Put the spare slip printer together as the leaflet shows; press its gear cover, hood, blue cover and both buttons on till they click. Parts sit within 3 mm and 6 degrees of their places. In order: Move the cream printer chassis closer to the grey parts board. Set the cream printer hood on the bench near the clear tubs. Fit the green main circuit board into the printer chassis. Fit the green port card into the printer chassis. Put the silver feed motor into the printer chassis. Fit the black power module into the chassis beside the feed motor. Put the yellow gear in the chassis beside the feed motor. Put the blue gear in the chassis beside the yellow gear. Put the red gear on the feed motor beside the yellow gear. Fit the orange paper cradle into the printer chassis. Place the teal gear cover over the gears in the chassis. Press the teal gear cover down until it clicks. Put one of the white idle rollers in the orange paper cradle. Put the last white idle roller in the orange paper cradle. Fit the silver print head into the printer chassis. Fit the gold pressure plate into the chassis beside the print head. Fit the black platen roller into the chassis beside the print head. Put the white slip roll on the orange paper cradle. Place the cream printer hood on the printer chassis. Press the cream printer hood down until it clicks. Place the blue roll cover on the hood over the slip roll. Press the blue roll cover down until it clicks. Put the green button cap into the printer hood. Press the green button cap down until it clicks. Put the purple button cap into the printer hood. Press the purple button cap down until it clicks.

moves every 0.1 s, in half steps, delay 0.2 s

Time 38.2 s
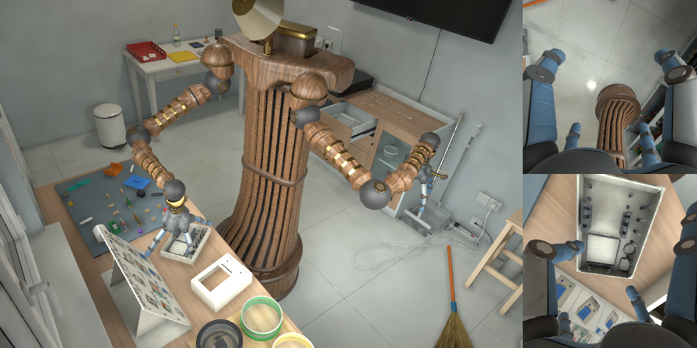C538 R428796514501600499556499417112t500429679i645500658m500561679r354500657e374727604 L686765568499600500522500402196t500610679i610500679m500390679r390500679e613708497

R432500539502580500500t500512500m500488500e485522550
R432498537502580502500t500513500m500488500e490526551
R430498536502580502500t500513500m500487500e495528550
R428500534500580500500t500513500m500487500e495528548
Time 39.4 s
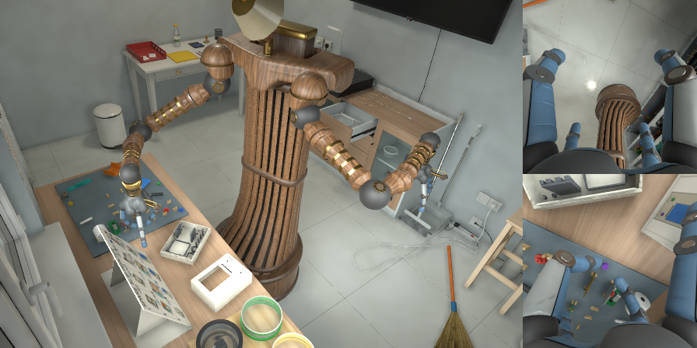C538 R381796536500600499404500473038t500468677i645500659m500525677r356500659e366741639 L686765568500600500522500402196t500610679i610500679m500390679r390500679e613708497

R420504525502580502500t500500501i503500497m500500501r499500499e499506518
R424510523500578500500t500504499i499500501m500495498r503500502e508518515
R428516522500572500500t500500501i502500498m500504501r498500498e510518512
R439522519500564502500r497500498e511516508
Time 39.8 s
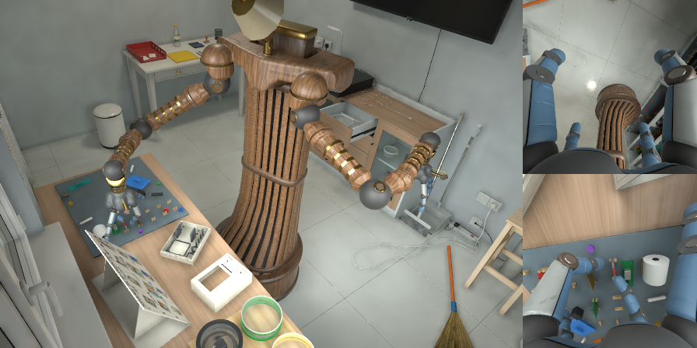C538 R363797541500600500406500535035t500471678i644500659m500525678r356500659e365742644 L686765568500600500522500402196t500610679i610500679m500390679r390500679e613708497

R462530513500540502500i502500498
R483530506500518502500i503500497
R495520503i503500497
R500506502i505500496
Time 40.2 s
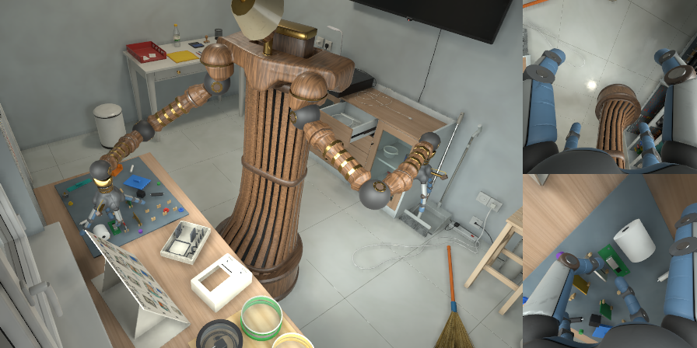C538 R350802545501600500432500573037t500471679i641500662m500528678r354500657e368746647 L686765568500600500522500402196t500610679i610500679m500390679r390500679e613708497

Ri505500496
hold
hold
hold
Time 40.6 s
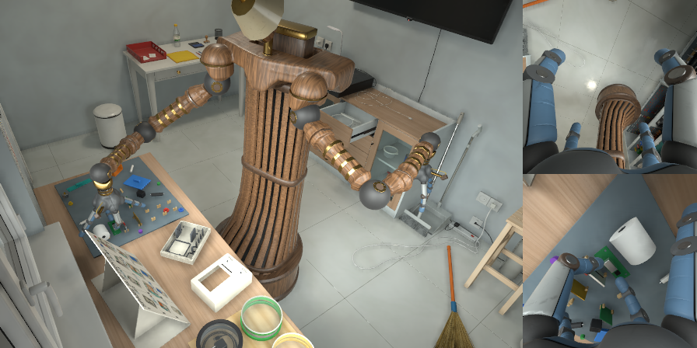C538 R350804545500600500434500575038t500471679i644500659m500529679r354500657e369747647 L686765568500600500522500402196t500610679i610500679m500390679r390500679e613708497

hold
R497498504
hold
hold
hold
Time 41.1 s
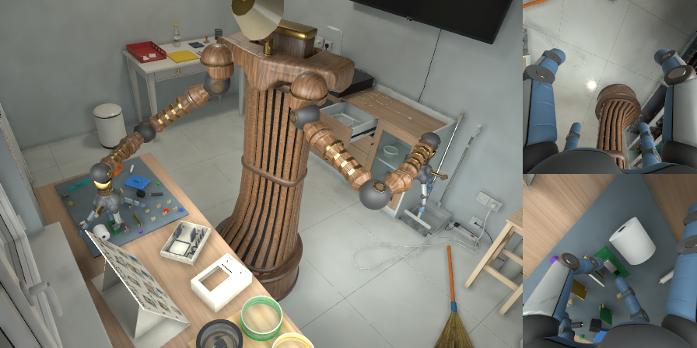C538 R349804545500600500434500575038t500471679i646500658m500529679r354500657e369747647 L686765568500600500522500402196t500610679i610500679m500390679r390500679e613708497

R502514502
R502528502
R500528502
R500518502
R502510502
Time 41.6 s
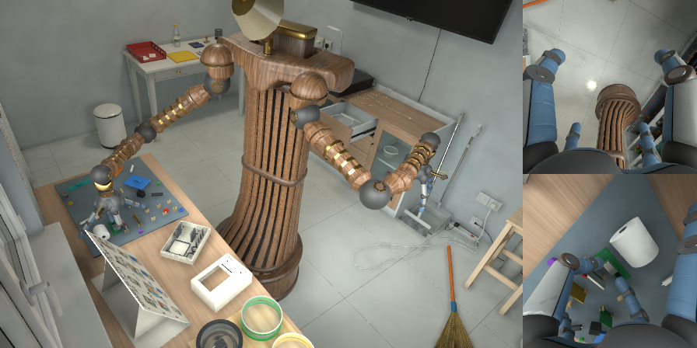C538 R350808545500600500434500575038t500471679i646500658m500529679r354500657e370749647 L686765568500600500522500402196t500610679i610500679m500390679r390500679e613708497

hold
hold
Rt500503500m500499501
Rt500505500m500496501
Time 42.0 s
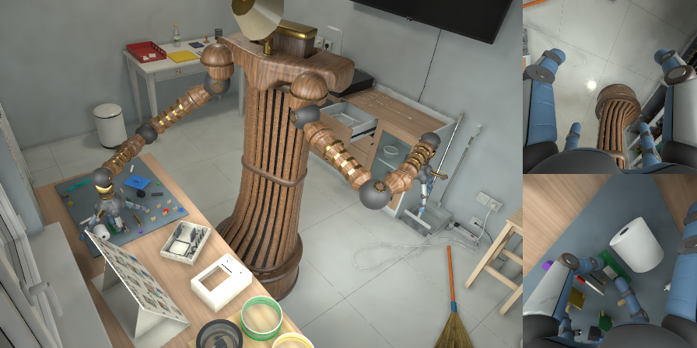C538 R350810545500600500434499575038t500471679i646500658m500529678r354500657e370749647 L686765568500600500522500402196t500610679i610500679m500390679r390500679e613708497

Rt500505500
R500500502t500506500m500496500
Rt500500499m500495500
Rm500495500
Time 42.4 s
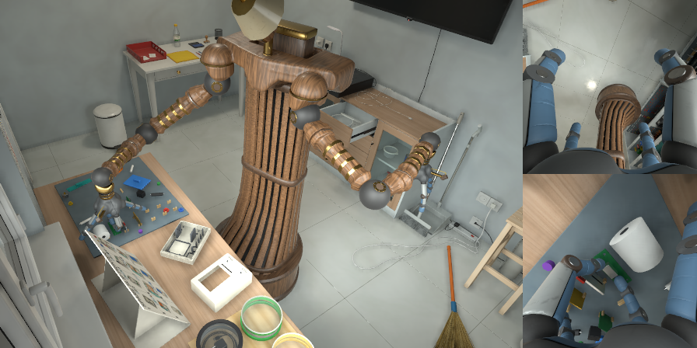C538 R350810545500600500434499575029t500476680i646500658m500525679r354500657e370749647 L686765568500600500522500402196t500610679i610500679m500390679r390500679e613708497

Rt500504498i499500501m500496498r501500501
Rt500509497i496500503m500494496r504500503
Rt500511496i492500506m500493495r509500507
Ri492500506m500491495r508500506
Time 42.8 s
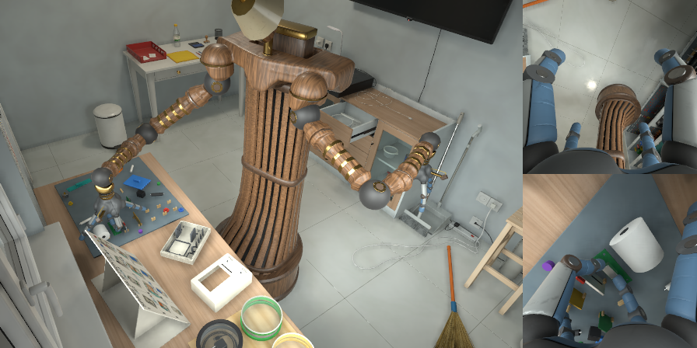C538 R350810545500600500434500575027t500476679i646500658m500522679r354500658e370749647 L686765568500600500522500402196t500610679i610500679m500390679r390500679e613708497

Rt500507497i492500506r508500506
R499494504i492500506r508500506
R499488504i492500505r508500505e492490499
R500480502i492500505r508500505
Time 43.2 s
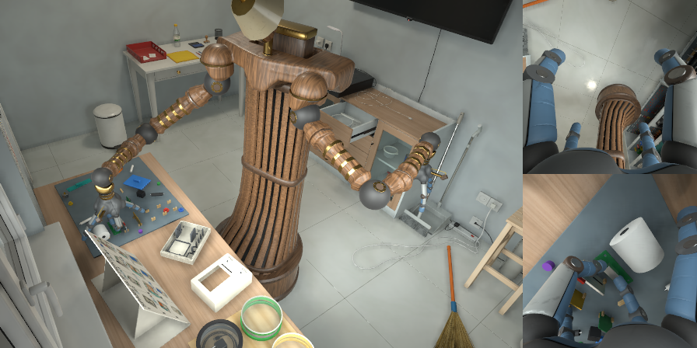C538 R350810545500600500434500575025t500478679i636500666m500523678r364500666e370749647 L686765568500600500522500402196t500610679i610500679m500390679r390500679e613708497

R500478502i492500505m499490495r508500505
R500480502i492500505r508500505
R498484502i491500505r509500505
R500490502
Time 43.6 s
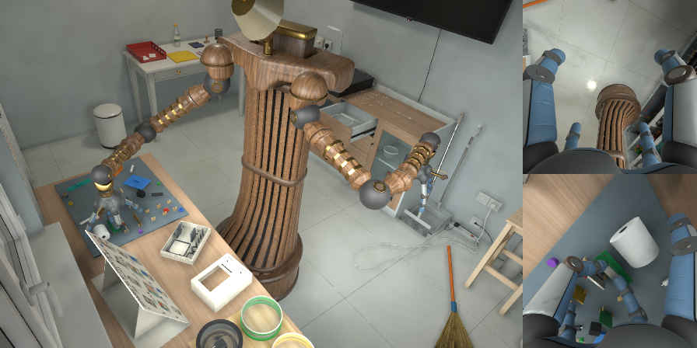C538 R350806545500600500434500575025t500478679i626500672m500523678r374500672e369748647 L686765568500600500522500402196t500610679i610500679m500390679r390500679e613708497

Ri495500502m500490495
Ri496500502r503500501
hold
R499498504
R500490502
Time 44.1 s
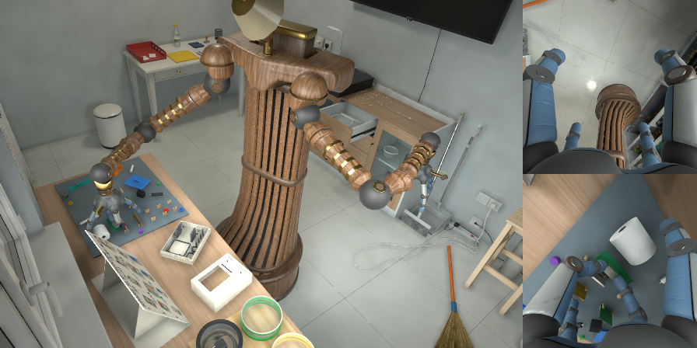C538 R350805545500600500434500575025t500478679i617500677m500523678r383500677e369747647 L686765568500600500522500402196t500610679i610500679m500390679r390500679e613708497

R504478503
R516466502
R532462503
R554466502e494492499
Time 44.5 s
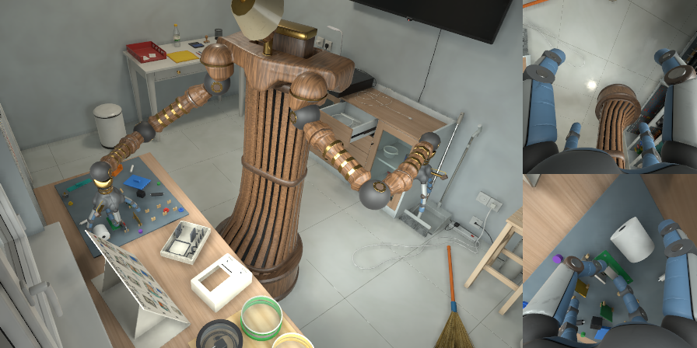C538 R351802545500600500434500575025t500478679i616500677m500523678r384500677e368747647 L686765568500600500522500402196t500610679i610500679m500390679r390500679e613708497

R572472502e486480502
R582482504e494492499
R586490505e509510493
R582496504e516518488
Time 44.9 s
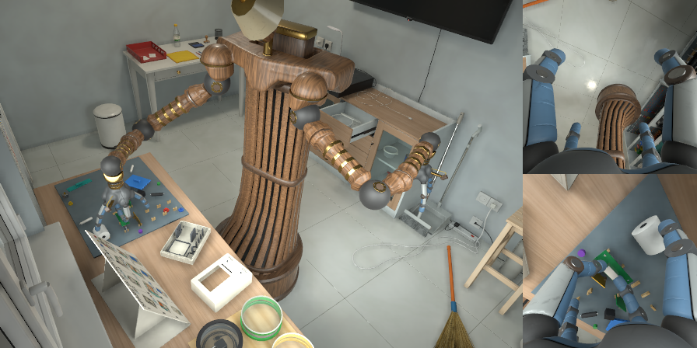C538 R364795545499600500434499575025t500478679i616500677m500523678r384500677e367745647 L686765568500600500522500402196t500610679i610500679m500390679r390500679e613708497

R572498502500498498500e512514488
R554500502500486498500e495492491
R536500503500472498500e479468495
R526500504500458498500e477464495
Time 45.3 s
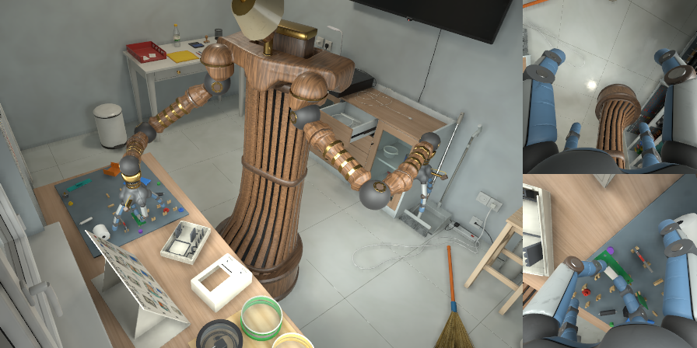C538 R381794545499600500432500573025t500478679i616500677m500523678r384500677e369748646 L686765568500600500522500402196t500610679i610500679m500390679r390500679e613708497

R524498501500448498500e471454494
R526498502500442498500e467442491
R526498504500440500500e475452490
R526498504500440500500e488472488
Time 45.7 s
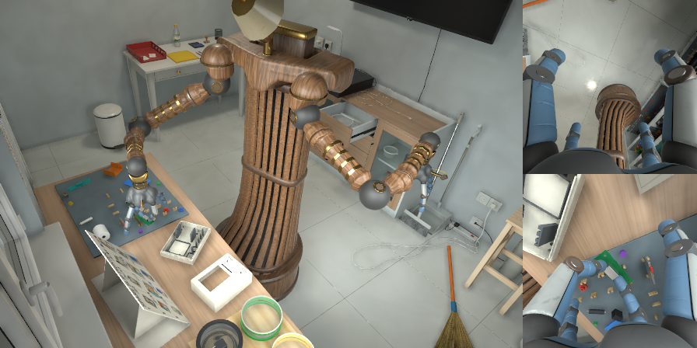C538 R388794545499600500411499546025t500478679i616500677m500523678r384500677e364740645 L686765568500600500522500402196t500610679i610500679m500390679r390500679e613708497

R528498502500440498500e492478489
R526498502500440498500e492478489
R526498504500440498500e492478489
R528498504500440498500e492478487
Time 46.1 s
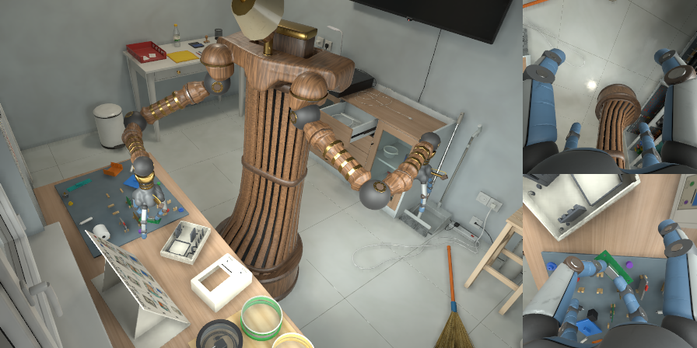C538 R394794545499600500400499500025t500478679i616500677m500523678r384500677e360731643 L686765568500600500522500402196t500610679i610500679m500390679r390500679e613708497

R528498502500440500500e492478485
R526498502500440500500e494480483
R526498502500440498500e494478483
R528498502500440498500e494478483
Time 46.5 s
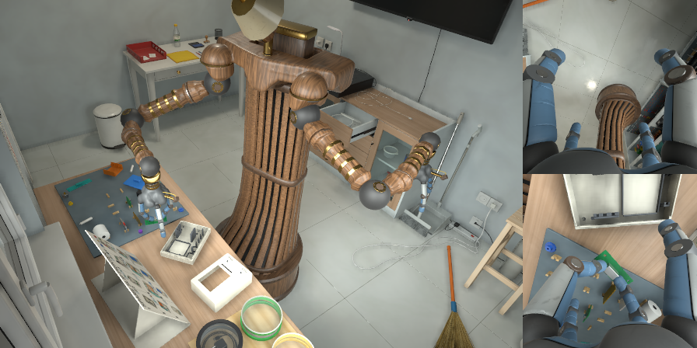C538 R400794545499600500411500454025t500478679i616500677m500523678r384500677e358726641 L686765568500600500522500402196t500610679i610500679m500390679r390500679e613708497

R528500502500440500500e497480481
R528500504500440500500e497478481
R526498504500440498500e497478481
R526498502500440498500e497480479
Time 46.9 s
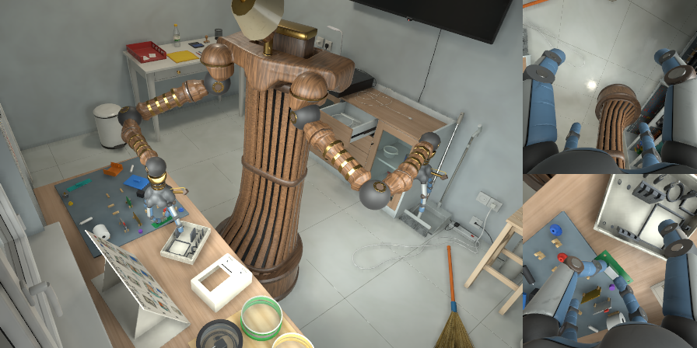C538 R406794545499600500442500418025t500478679i616500677m500523678r384500677e357721637 L686765568500600500522500402196t500610679i610500679m500390679r390500679e613708497

R528498502500440500500e503496482
R528498502500440500500e507504483
R526498502500440500500e503490480
R526498502500440500500e499480478
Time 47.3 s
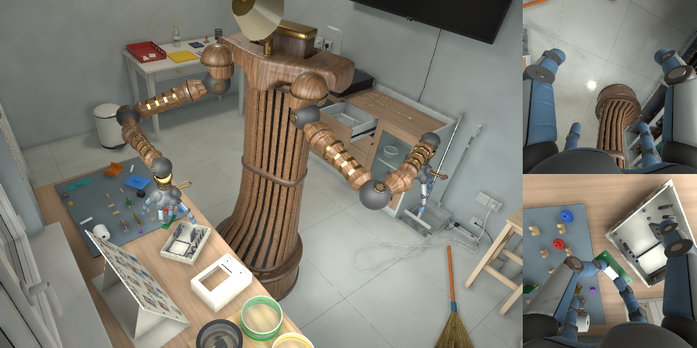C538 R413794545500600500486500401025t500478679i616500677m500523678r384500677e356718633 L686765568500600500522500402196t500610679i610500679m500390679r390500679e613708497

R528498502500440498500e499478478
R528500504500440498500e501480476
R528498504500440500500e501480476
R526498502500440500500e504480474
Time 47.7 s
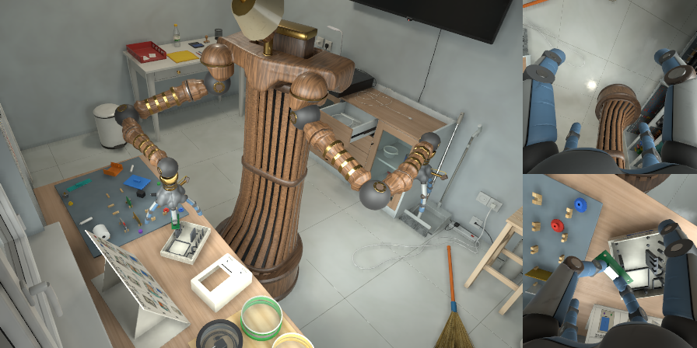C538 R419794545500600501533501406025t500478679i616500677m500523678r384500677e357714628 L686765568500600500522500402196t500610679i610500679m500390679r390500679e613708497

R528500502500440500500e504480474
R528500502498440500500e503480476
R526498504500440500500
R526500504500442500500
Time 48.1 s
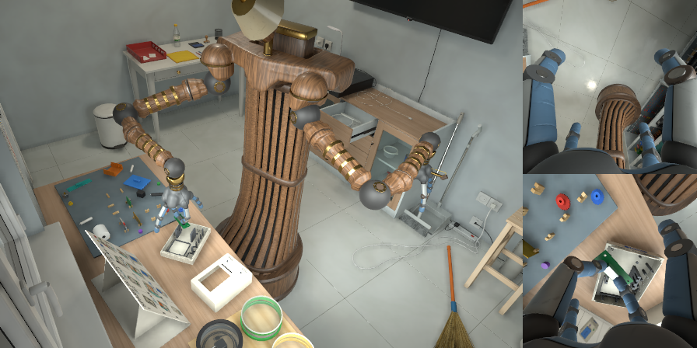C538 R425794545499600500573501431025t500478679i616500677m500523678r384500677e357710623 L686765568500600500522500402196t500610679i610500679m500390679r390500679e613708497

R526504504500446498500
R520508503500456498500
R514514502500466500500
R508524503500482500500
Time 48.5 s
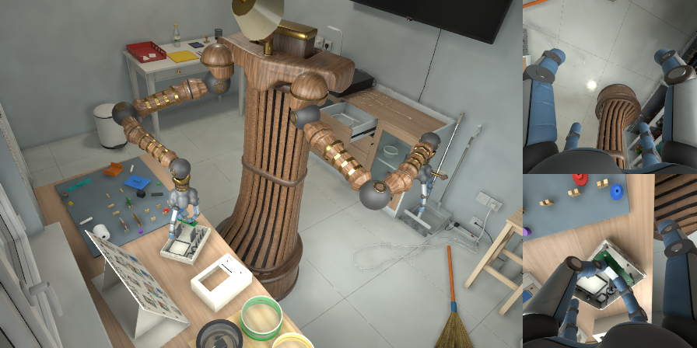C538 R431795545500600500595500469025t500478679i616500677m500523678r384500677e358706618 L686765568500600500522500402196t500610679i610500679m500390679r390500679e613708497

R504532503e505512495
R500530502498500500500
R498522502
R500510502
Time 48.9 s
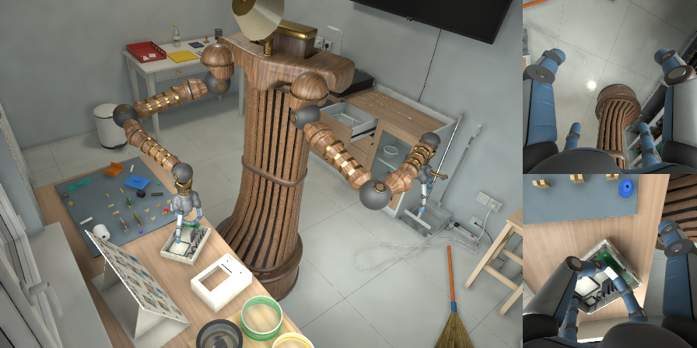C538 R432801545500600501598500480025t500478679i616500677m500523678r384500677e360708616 L686765568500600500522500402196t500610679i610500679m500390679r390500679e613708497

hold
hold
R500502502
R498506502500502500500
R498508502
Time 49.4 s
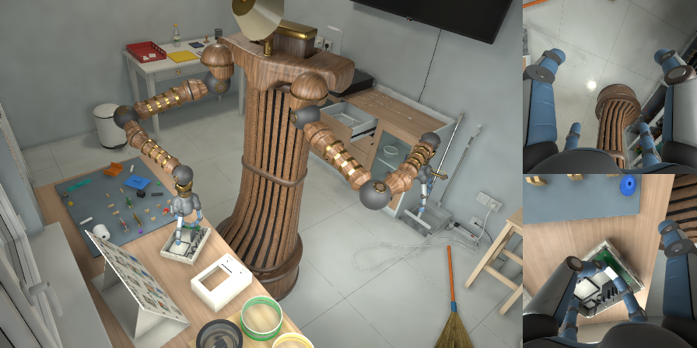C538 R432803545500600500598500480025t500478679i616500677m500523678r384500677e360709616 L686765568500600500522500402196t500610679i610500679m500390679r390500679e613708497

R499510504
R501512504
R500514502
R500510502
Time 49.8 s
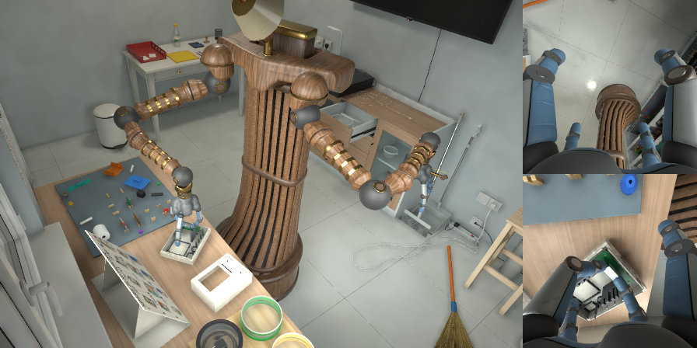C538 R432805545500600500598500479025t500478679i616500677m500523678r384500677e360710616 L686765568500600500522500402196t500610679i610500679m500390679r390500679e613708497

R500506502
R500504502
R500504502
hold
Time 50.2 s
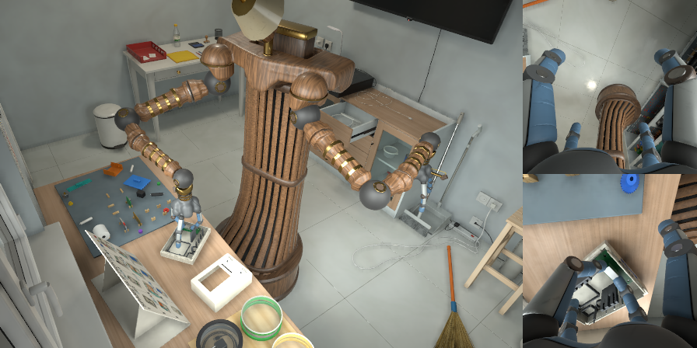C538 R432808545500600500598500479025t500478679i616500677m500523678r384500677e361712616 L686765568500600500522500402196t500610679i610500679m500390679r390500679e613708497

hold
hold
Rt500503499m500494498
Rt500501500m500499500
Rt500499500m500501500
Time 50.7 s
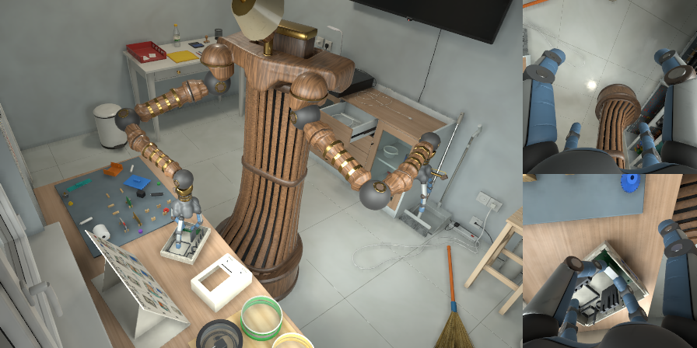C538 R432809545500600500598500479025t500478679i616500677m500523678r384500677e361712616 L686765568500600500522500402196t500610679i610500679m500390679r390500679e613708497

Rt500499499m500502499
Rt500498499m500502499
Rt500498500m500502500
Rt500497500i504500498r496500498
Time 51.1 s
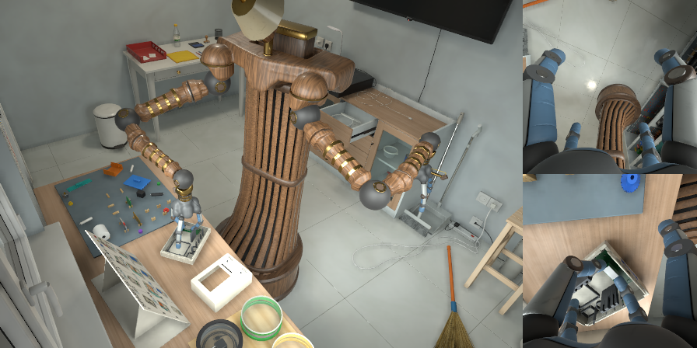C538 R432809545500600500598500479029t500476679i616500677m500525679r384500677e361712616 L686765568500600500522500402196t500610679i610500679m500390679r390500679e613708497

Ri517500491r484500492
R499494504i520500488r483500490
R499484504i520500487r484500490
R500470502i513500490r487500490
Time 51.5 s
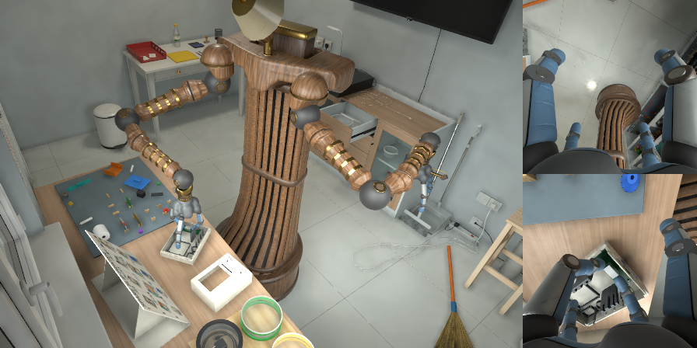C538 R432809545500600500598500479033t500474679i621500675m500527678r378500674e361712616 L686765568500600500522500402196t500610679i610500679m500390679r390500679e613708497

R498458502i510500492r488500491
R484456510500494500500i506500495r492500493e487466508
R462464523500486500500r495500496
R434474537500480500500t500505500i502500498m500496500
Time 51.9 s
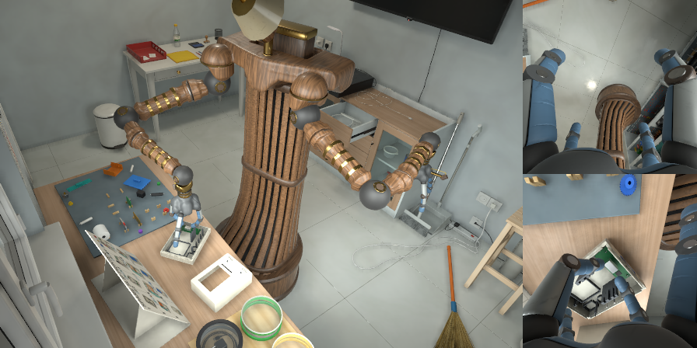C538 R432803545500600500598500479034t500473679i642500661m500527679r359500662e360709616 L686765568500600500522500402196t500610679i610500679m500390679r390500679e613708497

R412482548500472500500
R399486554500468500500t500505500m500495500e467454584
R395490555500468502500t500501500m500498500
R395494555502466502500t500503499i498500502m500495498r501500501
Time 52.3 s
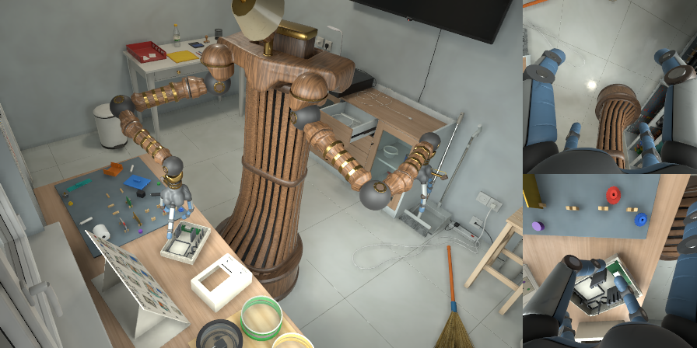C538 R419796552499600500600501495028t500477679i646500658m500524679r355500658e353701629 L686765568499600500522500402196t500610679i610500679m500390679r390500679e613708497

R397496556502466502500t500502500i500500501m500498500r500500499
R395498555500466502500t500502499i499500501m500497499r501500500e487460587
R395500555500466502500t500504498i497500503m500494497r502500502e492460586
R395498555500468502500t500501500i500500499m499500500r497500497e496464582
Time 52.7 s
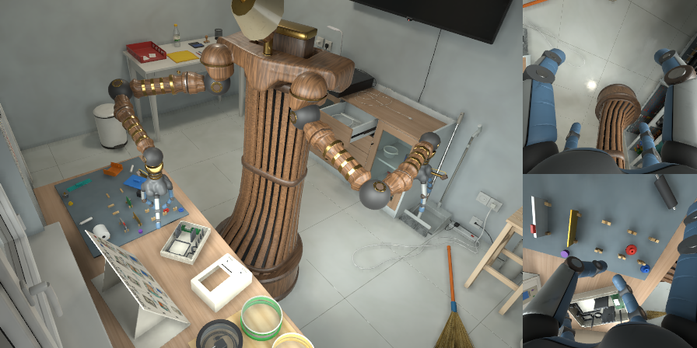C538 R395795564498600500598502521020t500480678i646500658m500520678r355500659e347692651 L686765568499600500522500402196t500610679i610500679m500390679r390500679e613708497

R395500555500468502500t500502500i501500499m500497499r497500497e501468573
R401502554500468502500t500504498i496500503m500494497r502500501
R408504549500470502500t500498501i502500498m500502502r495500496
R430512538500478502500r491500492
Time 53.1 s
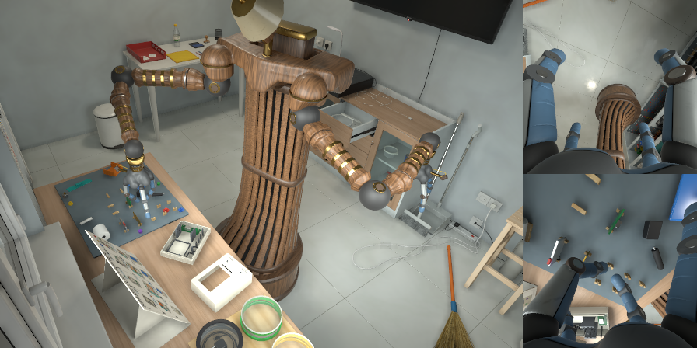C538 R372795576498600499589503546016t500482678i644500659m500518677r359500662e347683669 L686765568499600500522500402196t500610679i610500679m500390679r390500679e613709497

R458516522500488502500
R482514512500494502500r495500496
R493506505r498500498
R500500502
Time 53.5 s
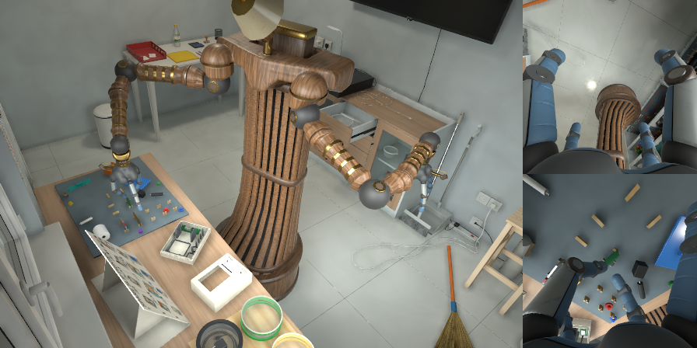C538 R356798584498600498579503561018t500481679i645500658m500519679r355500659e348682679 L686765568500600500522500402196t500610679i610500679m500390679r390500679e613708497

hold
hold
hold
R500516502
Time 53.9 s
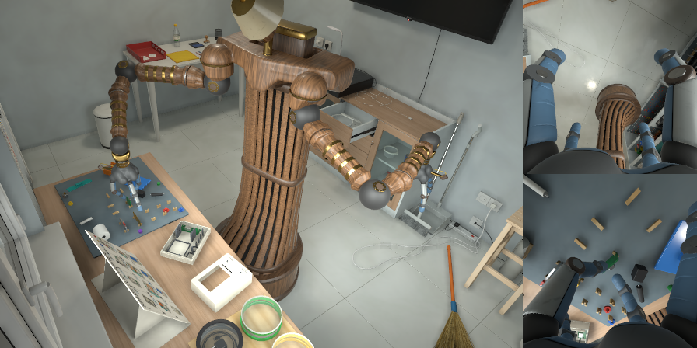C538 R355798585497600498579504561019t500480679i646500657m500519679r354500657e348683680 L686765568500600500522500402196t500610679i610500679m500390679r390500679e613708497

R500530502e499518494
R500530502e499516494
R500520502e499510492
R502510502
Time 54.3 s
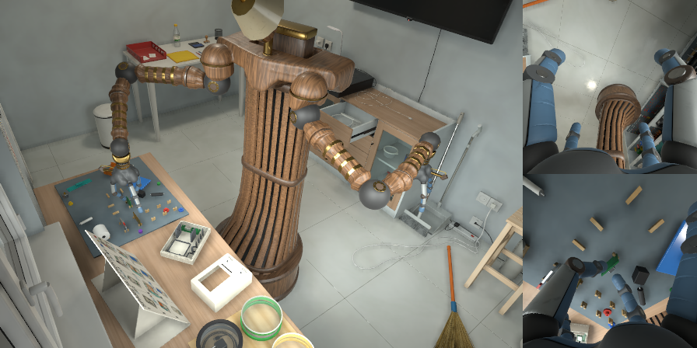C538 R355802585497600498579504561019t500480679i646500657m500519679r354500657e348685679 L686765568500600500522500402196t500610679i610500679m500390679r390500679e613708497

hold
hold
Rt500503500m500497500
Rt500505500m500495500
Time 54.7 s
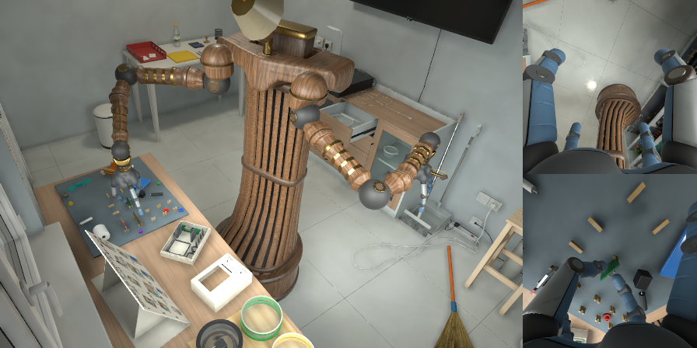C538 R355805585497600498579504561019t500480679i646500657m500519679r354500657e348686678 L686765568500600500522500402196t500610679i610500679m500390679r390500679e613708497

Rt500505500m500495500
Rt500505500m500494500
Rt500505500m500494500
Rt500501500m500498499
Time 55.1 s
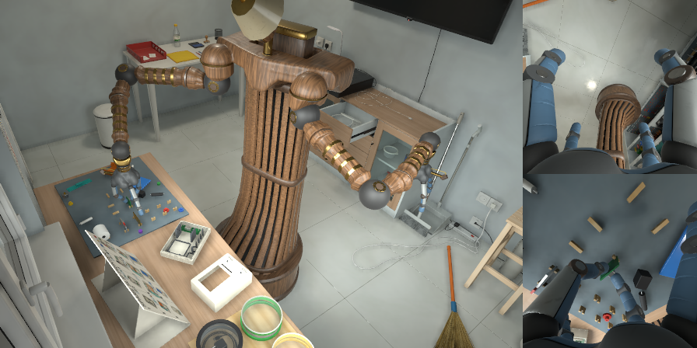C538 R355805585497600498579504561011t500485679i646500657m500516679r354500657e348686678 L686765568500600500522500402196t500610679i610500679m500390679r390500679e613708497

Rt500503498i498500502m500494496r502500502
Rt500506495i495500505m500490493r507500506
Rt500507495i492500506m500489493
Rt500507496i492500506m500489494r508500506
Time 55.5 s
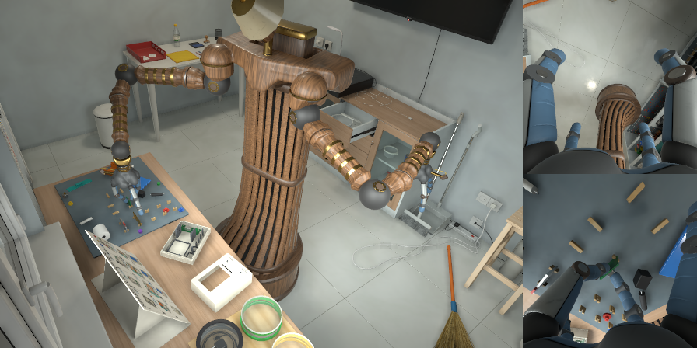C538 R356805585497600498579504561008t500486679i646500658m500514680r354500657e348686678 L686765568500600500522500402196t500610679i610500679m500390679r390500679e613708497

R500498502i492500506r508500506
R500494502i492500505m500490495r508500506
R500488502i492500505r508500505
R500482502i492500505r508500505
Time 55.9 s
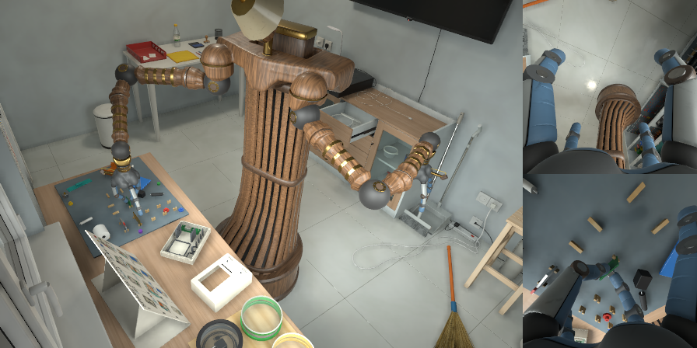C538 R355805585497600498579504561006t500487678i637500665m500513679r363500665e348686678 L686765568500600500522500402196t500610679i610500679m500390679r390500679e613708497

R500478502i492500505r508500505
R500480502i492500505r508500505
R500484502i491500504r509500505
Ri492500504r506500503
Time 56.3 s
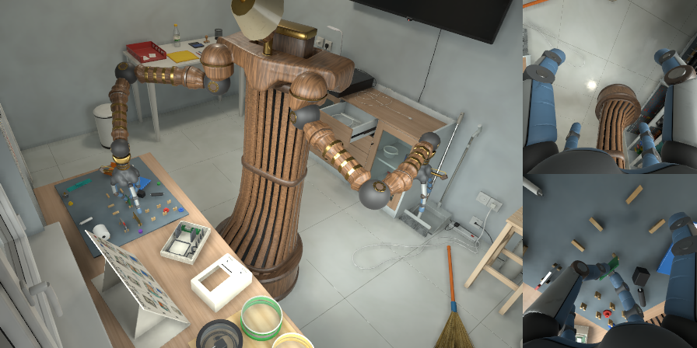C538 R355801585497600498579504561006t500487678i627500671m500513679r373500671e348684679 L686765568500600500522500402196t500610679i610500679m500390679r390500679e613708497

hold
Ri497500502r503500501
hold
R502498502r503500501
